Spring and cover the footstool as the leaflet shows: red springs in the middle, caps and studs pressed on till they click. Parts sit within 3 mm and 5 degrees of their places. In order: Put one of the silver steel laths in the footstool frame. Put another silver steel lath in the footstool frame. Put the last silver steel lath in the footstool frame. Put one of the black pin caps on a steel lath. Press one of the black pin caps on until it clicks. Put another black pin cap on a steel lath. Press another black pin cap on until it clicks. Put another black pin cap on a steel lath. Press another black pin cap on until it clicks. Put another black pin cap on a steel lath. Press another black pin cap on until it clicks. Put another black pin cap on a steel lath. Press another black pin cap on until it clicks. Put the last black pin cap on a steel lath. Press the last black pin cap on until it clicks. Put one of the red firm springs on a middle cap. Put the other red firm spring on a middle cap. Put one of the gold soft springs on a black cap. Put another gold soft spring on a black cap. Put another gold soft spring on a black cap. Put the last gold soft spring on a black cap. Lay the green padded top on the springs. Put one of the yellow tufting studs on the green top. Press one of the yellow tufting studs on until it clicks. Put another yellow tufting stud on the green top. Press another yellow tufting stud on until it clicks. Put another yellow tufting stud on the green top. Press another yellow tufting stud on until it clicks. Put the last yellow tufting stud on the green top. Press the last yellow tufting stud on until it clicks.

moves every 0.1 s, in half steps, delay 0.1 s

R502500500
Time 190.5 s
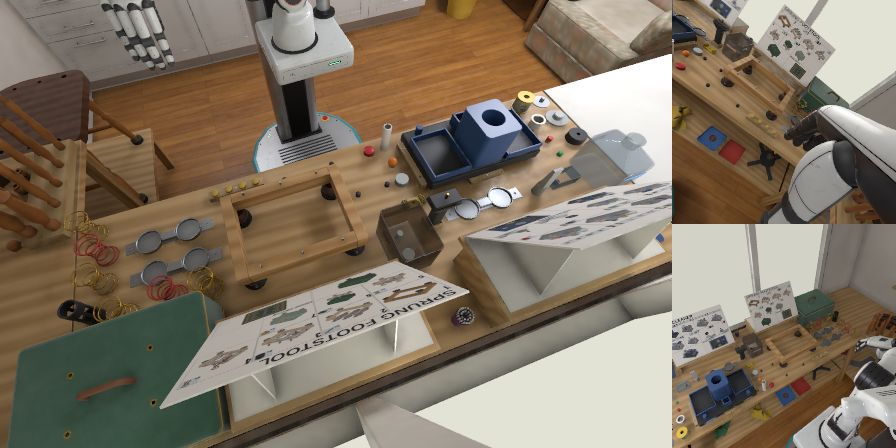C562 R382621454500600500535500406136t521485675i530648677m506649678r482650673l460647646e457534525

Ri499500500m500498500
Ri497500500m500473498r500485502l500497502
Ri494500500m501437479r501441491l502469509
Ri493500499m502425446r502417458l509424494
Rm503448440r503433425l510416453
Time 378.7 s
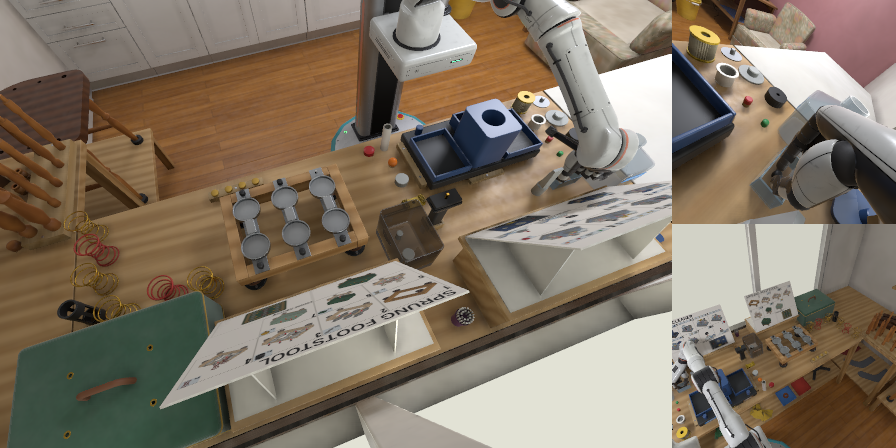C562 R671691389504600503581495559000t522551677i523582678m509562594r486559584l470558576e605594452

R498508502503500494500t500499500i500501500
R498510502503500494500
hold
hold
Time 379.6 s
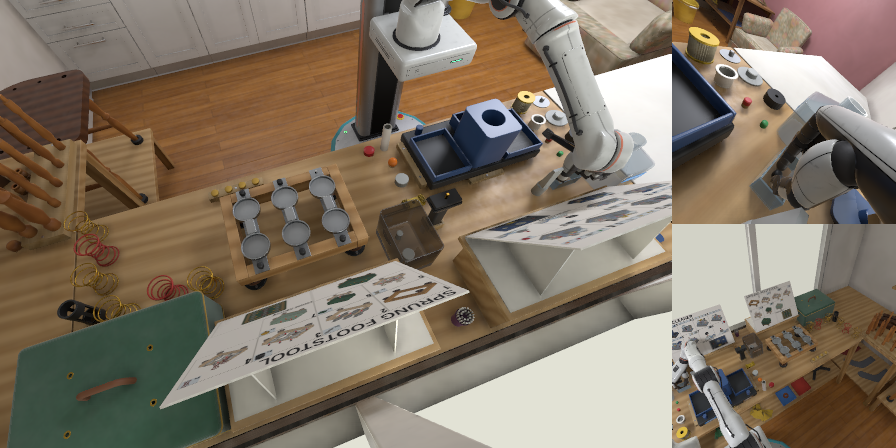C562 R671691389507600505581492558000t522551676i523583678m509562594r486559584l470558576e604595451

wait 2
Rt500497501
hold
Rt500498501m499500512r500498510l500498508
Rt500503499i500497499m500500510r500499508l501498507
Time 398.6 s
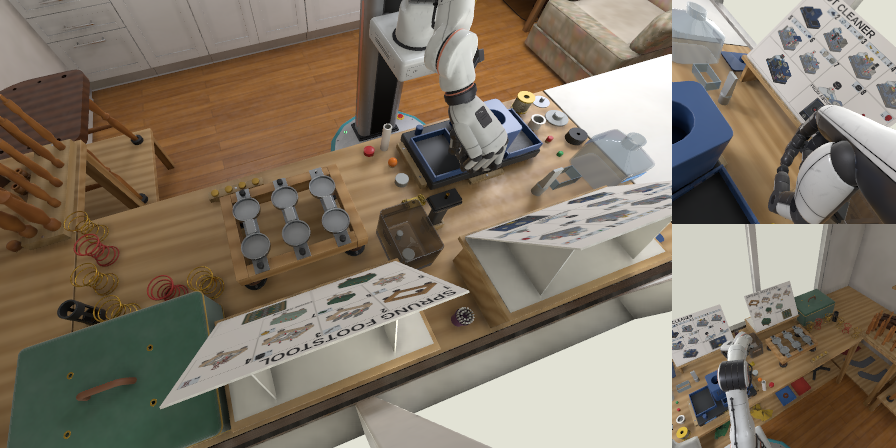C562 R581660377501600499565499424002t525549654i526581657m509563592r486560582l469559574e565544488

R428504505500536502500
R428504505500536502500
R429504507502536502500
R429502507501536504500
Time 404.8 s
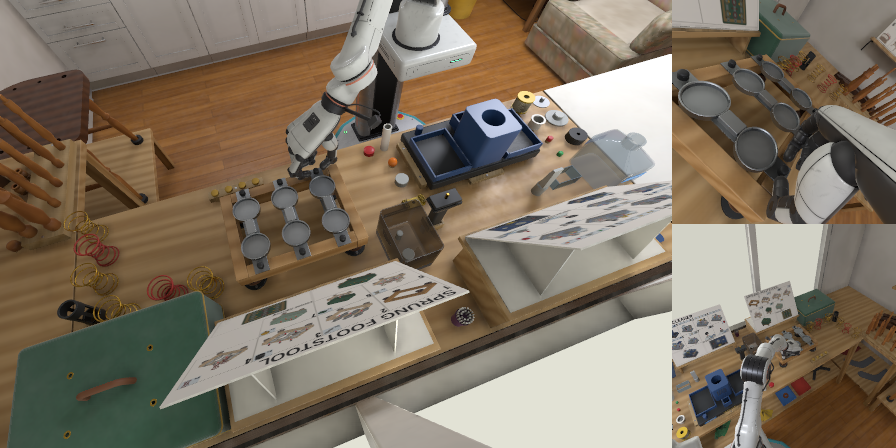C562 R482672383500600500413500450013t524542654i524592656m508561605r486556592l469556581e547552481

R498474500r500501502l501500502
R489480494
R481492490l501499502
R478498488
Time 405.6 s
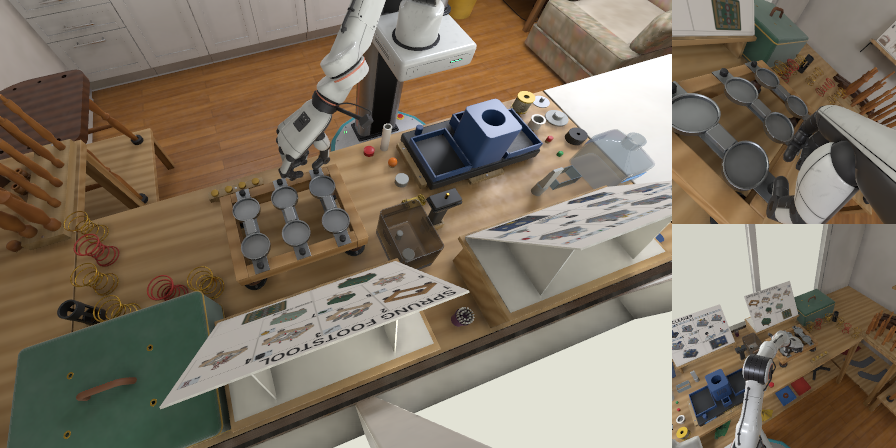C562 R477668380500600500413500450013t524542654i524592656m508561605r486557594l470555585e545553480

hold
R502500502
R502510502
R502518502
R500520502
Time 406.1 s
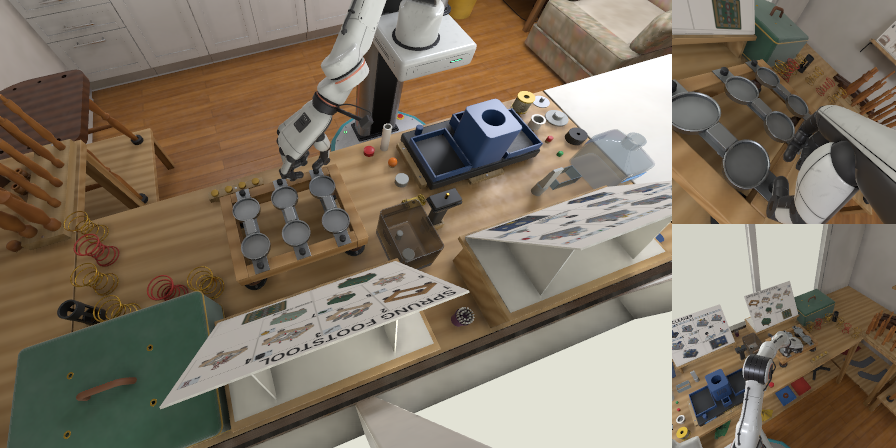C562 R477670380500600500413500450013t524543654i524592656m508561605r486557594l470555585e545553480

R500522502
R501520504t501499502
R501520504t501499503
R499520504500500502500t501498504
Rt501498505
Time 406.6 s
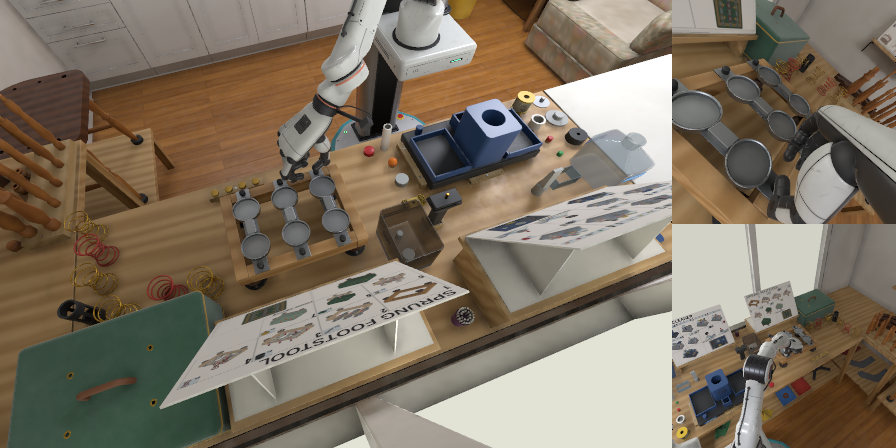C562 R478670380500600500413500450012t524543652i524592656m508561605r486557594l470555585e544554479

hold
R499522504t501497506
hold
Rt502497506
R500496500t502496506
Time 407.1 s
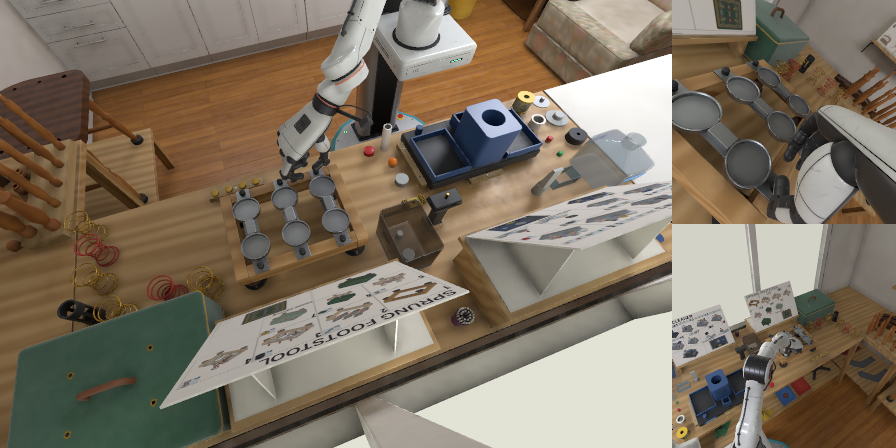C562 R477670379500600499414500450012t524543653i524592656m508561605r486557594l470555585e544554479

R500484502t502496506
R502472502t501496504
R502460502t500499501
R502458502t499502497
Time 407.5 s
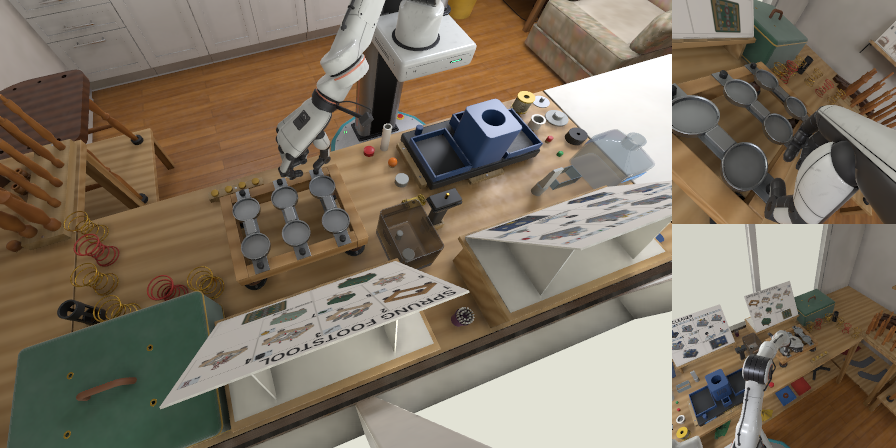C562 R477666380500600500413500450016t526539659i524592656m508561605r486557594l470555585e545553481

R502476502t499503496
hold
hold
Rt500500499
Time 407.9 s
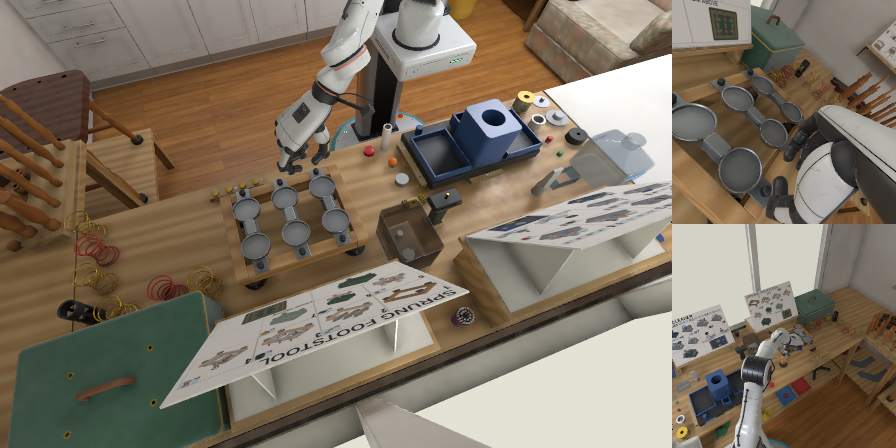C562 R477662380500600500413499450013t525542655i524592656m508561605r486557594l470555585e546551482

Rt500499500i500500502
Rt500493508i498510511
Rt499475520i496530521
Rt500459520i497541517
Rt498460511i500540506
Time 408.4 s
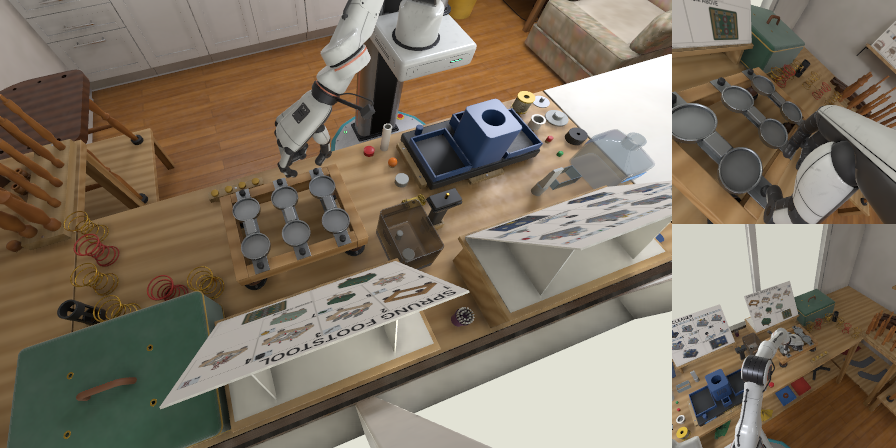C562 R477662380500600500413500450043t524524671i521616676m508562605r486557594l470555585e546551482

Rt497471501
Rt498486498i501510498
Rt499492498
hold
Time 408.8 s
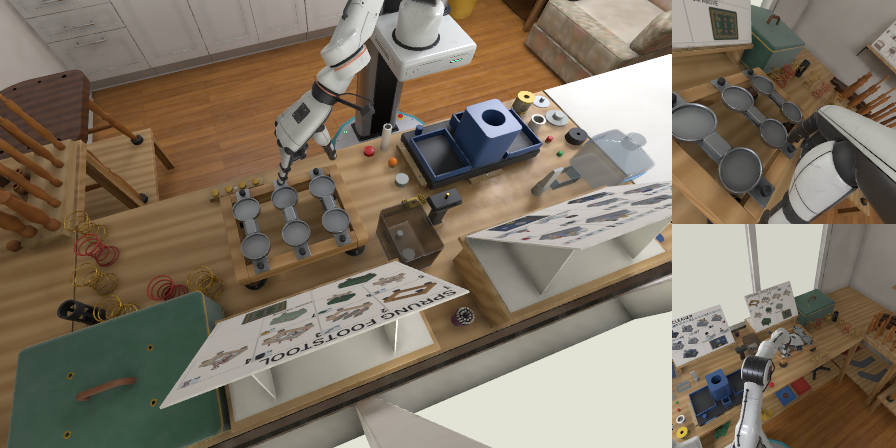C562 R477662380500600500413500450096t522487676i522647677m508562605r486557594l470555585e546551482

hold
R500466502t500509501i500496501
R500432500t500512502i500491502
R502404500t500512501i500488501
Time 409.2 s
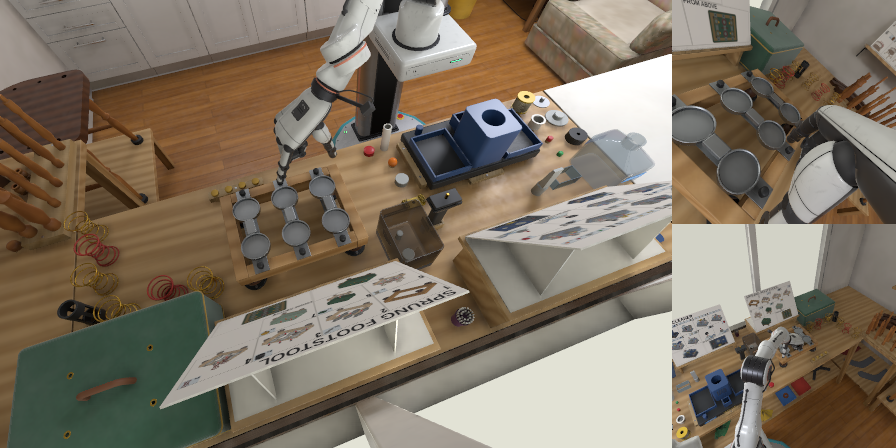C562 R477658380500600500413499450092t522490676i522645677m508562605r486557594l470555585e547550483

R502400502t500511500i500487500
R500396500t500510500i500489500
R500400500t500510500i500488500
R502404500t500511500i500488500
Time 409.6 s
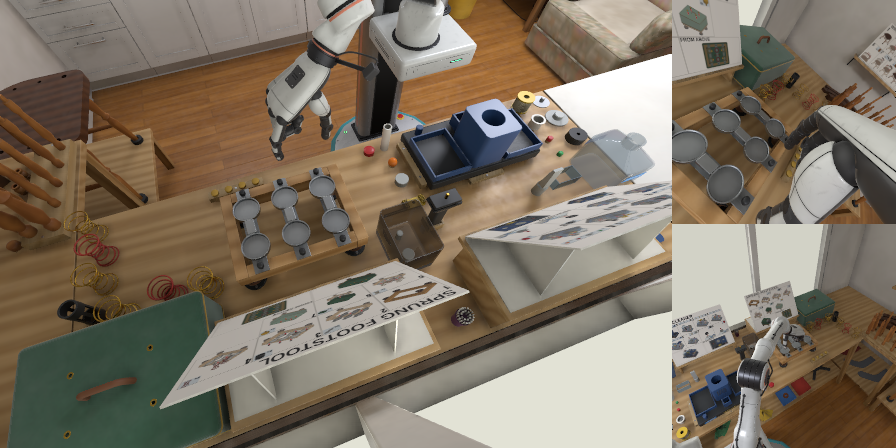C562 R477639380499600499413499450071t522503677i522630678m508562605r486557594l470555585e550546489

R502414502t500510500i500490500
R502430500t500502500
R500448500t500502500
R500472502t500502500
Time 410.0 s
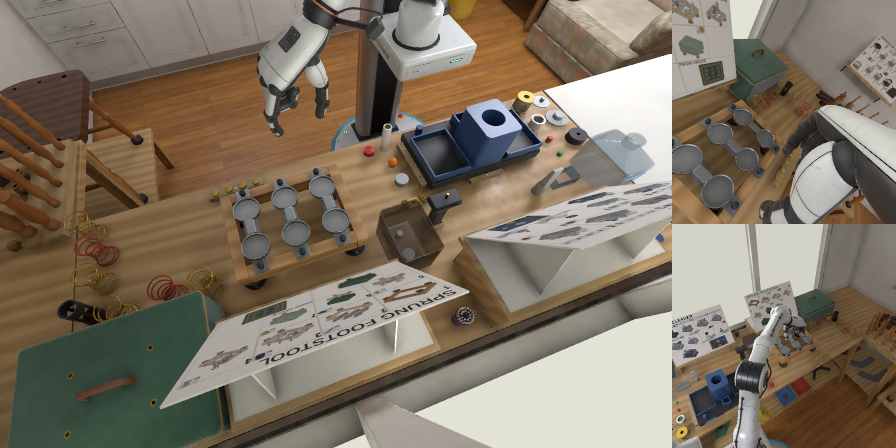C562 R478619379500600499413499450054t522514677i522616678m508562605r486557594l470555585e551544492

hold
Ri500496500m500500499r500501499l500500499
Ri499500500m501500500l500501500
Rl500501500
Ri500502500m500500501l500500501 B500497500
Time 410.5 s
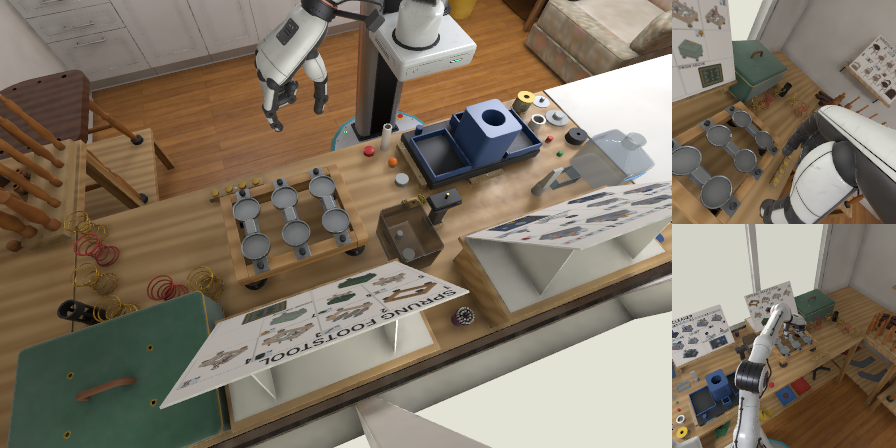C562 R477617380500600500413500450051t522516677i521615678m509562605r486557594l470556584e551544492

Rl500499500 B500492500
B500486500
B500481500
B500475501
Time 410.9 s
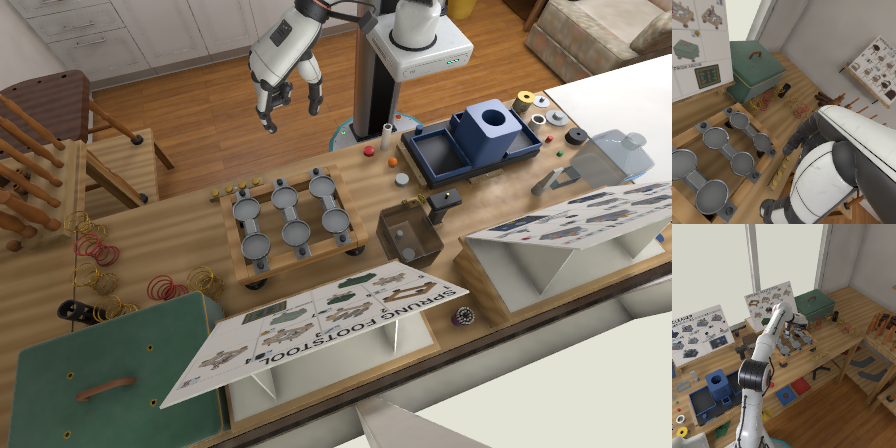C562 R474617379499600500413499450051t522516677i521616678m509562606r486558593l470555585e548544491

B500470501
B499465501
B499459501
B500455501
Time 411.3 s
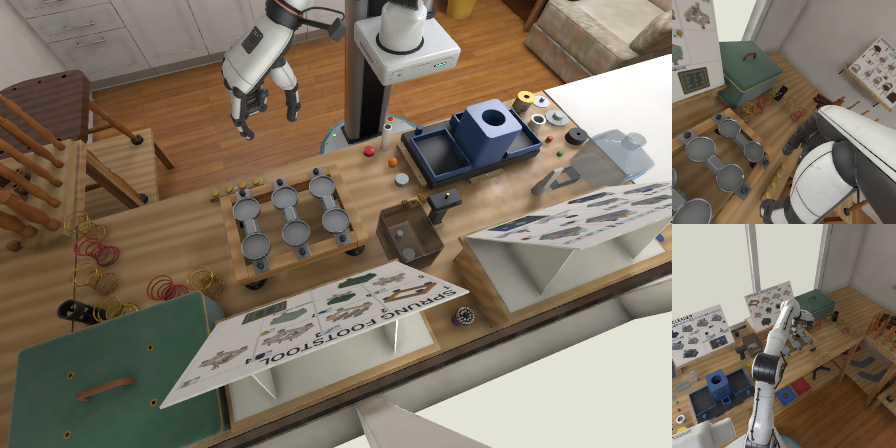C562 R461617374499600500414499450051t522516677i521616678m509562606r486558593l470555585e536544487

B500451500
R502498500 B500447501
B500443501
B499440501
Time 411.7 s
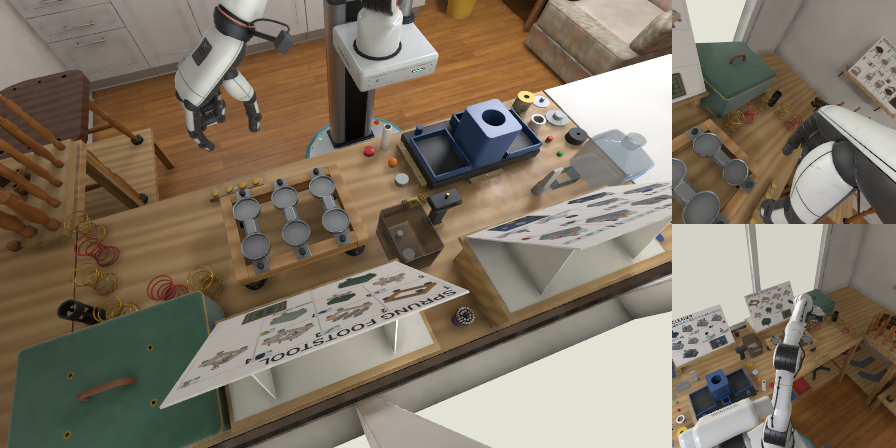C562 R443617367499600499414499450051t522516677i521616678m509562606r486558593l470555585e516544480

B499436501
B500433501
B500432501
B500431501
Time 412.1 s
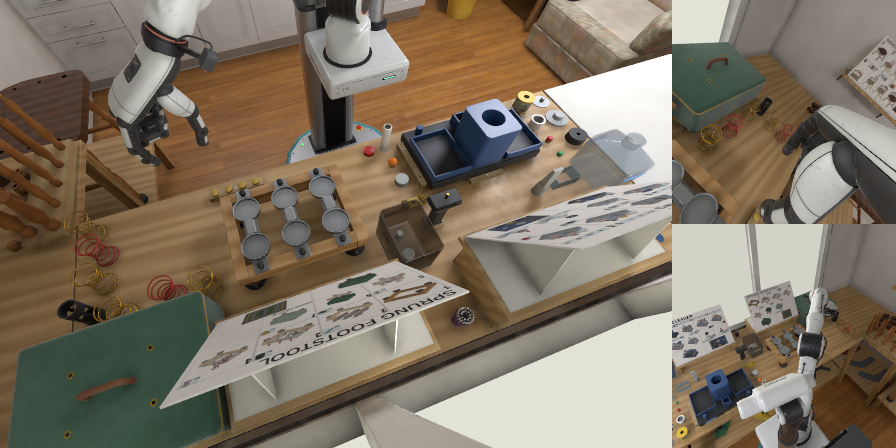C562 R416617358500600500414499449051t522516677i521616678m509562606r486558593l470555585e490544471

B499428501
B499427502
B500426502
B500427501
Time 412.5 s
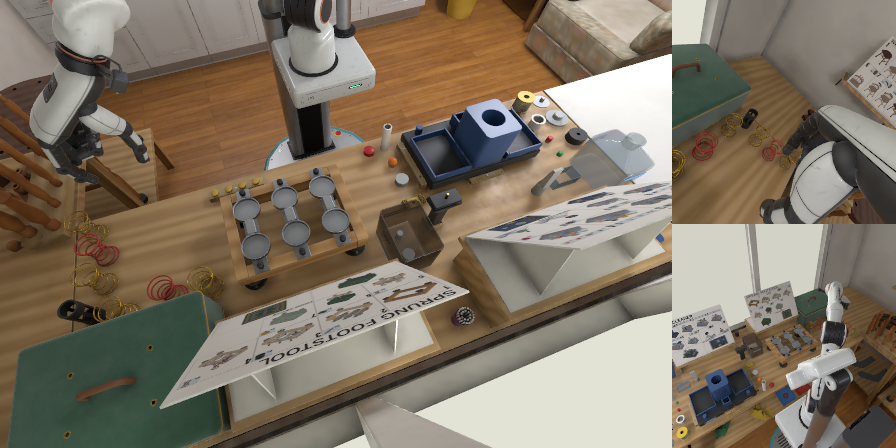C562 R384617346500600500414499449052t522516677i521616678m509562606r486558593l470555585e460544461

B500428501
B499428501
B499429501
B500432501
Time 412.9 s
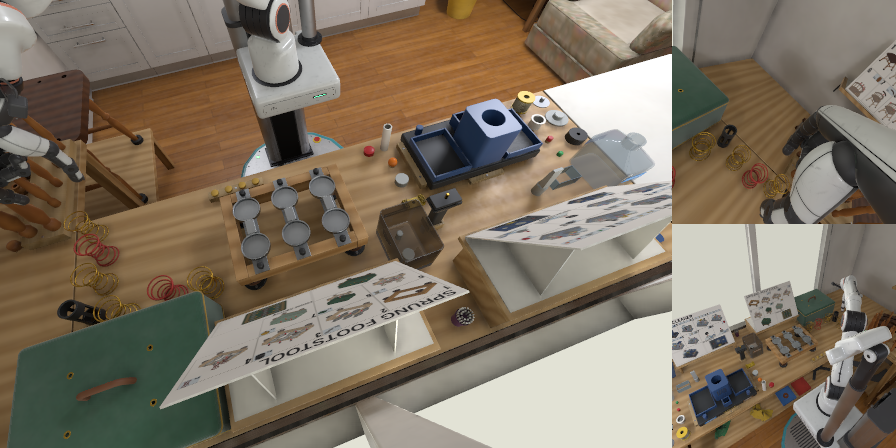C562 R354617335500600500414500449052t522516677i521616678m509562606r486558593l470555585e430544450

B500433502
B500435501
B499440501
B499442501
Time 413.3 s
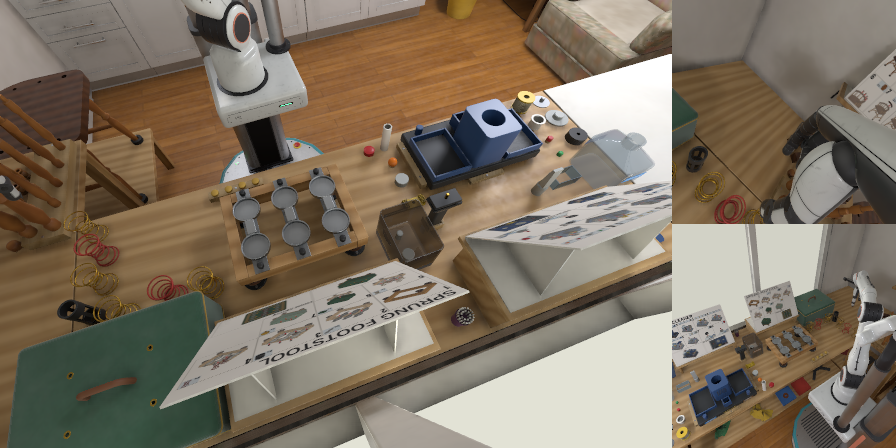C562 R327617324500600500414500448052t522516677i521616678m509562606r486558593l470555585e402544440

B500445501
B500449501
B500455501
B500459501
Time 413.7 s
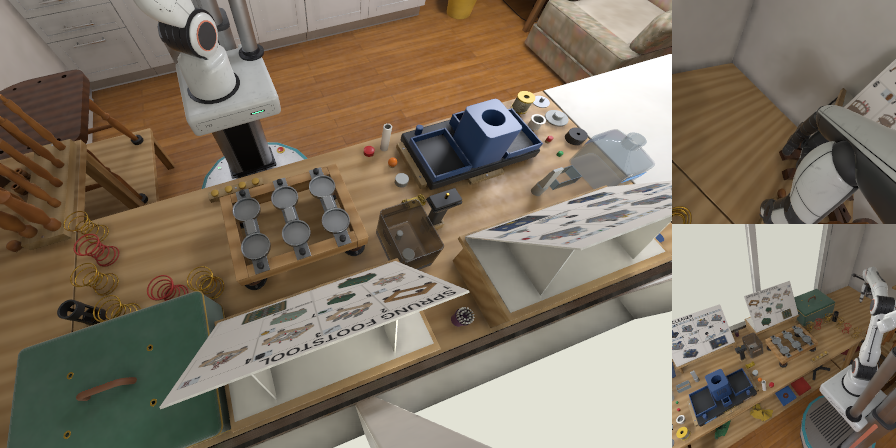C562 R306617316500600500415500448052t522516677i521616678m509562606r486558593l470555585e380544431

B500464500
B499469500
B499474501
B500479501
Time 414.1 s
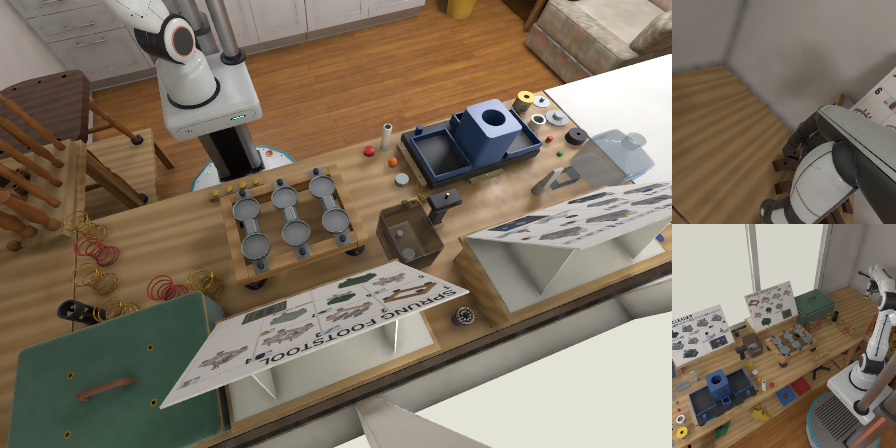C562 R292617311500600500415500448052t522516677i521616678m509562606r486558593l470555585e364544426

B500485500
B500491500
hold
hold
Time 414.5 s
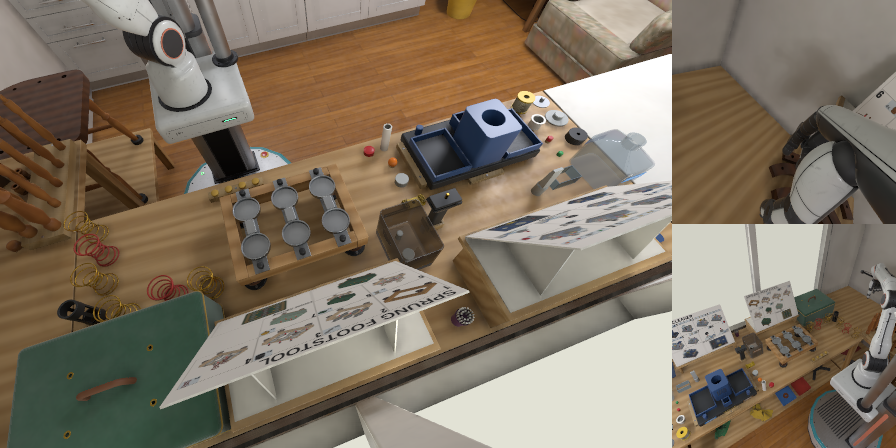C562 R287617309500600500415500448052t522516677i521616678m509562606r486558593l470555585e358544424

hold
R533498515
R567498531
R593496541500498502500
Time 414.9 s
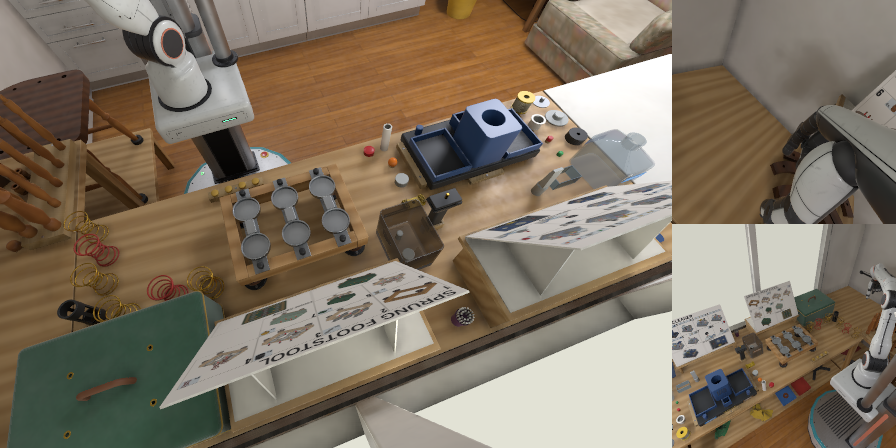C562 R291617311500600500415500448051t522516677i521616678m509562606r486558593l470555585e359543425

R601500544
R599512542
R599524542
R593542541502498498500
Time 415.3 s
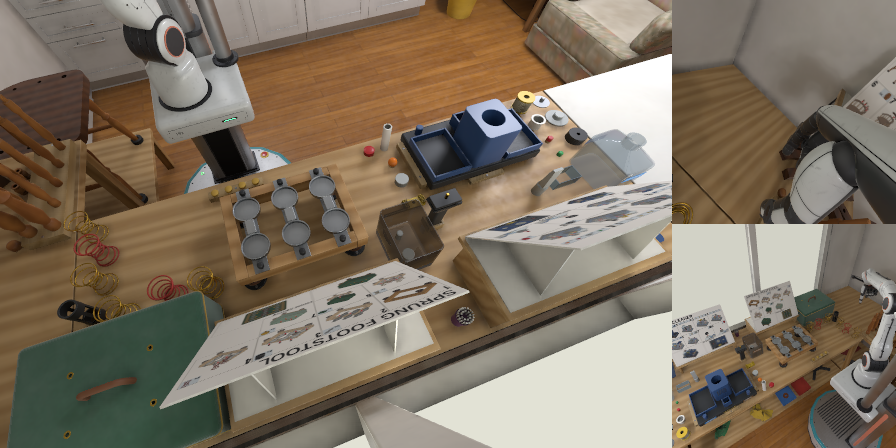C562 R310618319498600498415498447051t522516677i521616678m509562606r486558593l470555585e368537438

R584560537
R567580531502498498500
R548592523
R532600515500498498500
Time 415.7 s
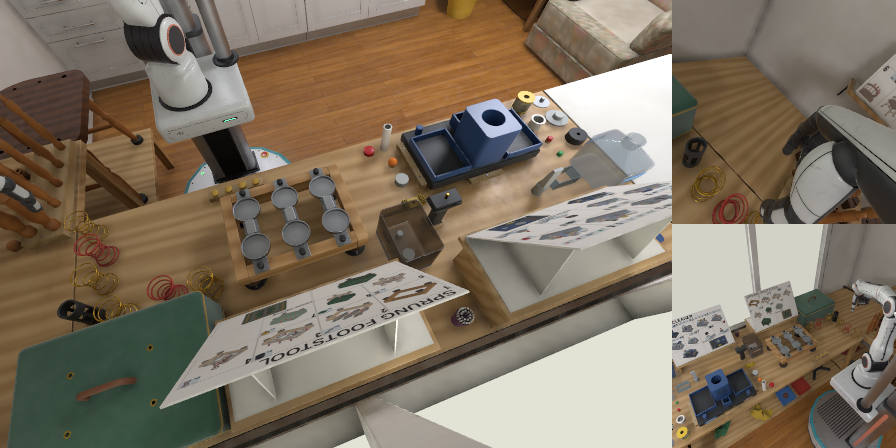C562 R329634327498600499416498446051t522516677i521616678m509562606r486558593l470555585e373535445

R518604510
R509600506
R503592503
R502576502498498500500
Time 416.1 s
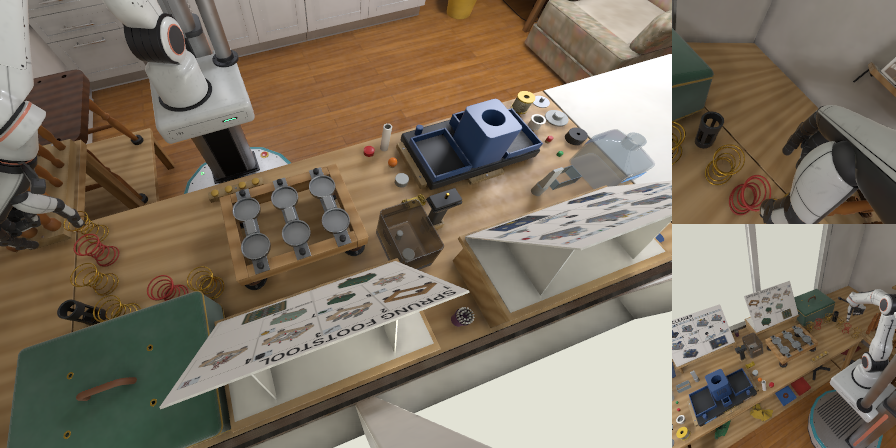C562 R333656328499600499416498445051t522516677i521616678m509562606r486558593l470555585e372537438

R501556504
R501528504
R500508502
R500496500500500502500
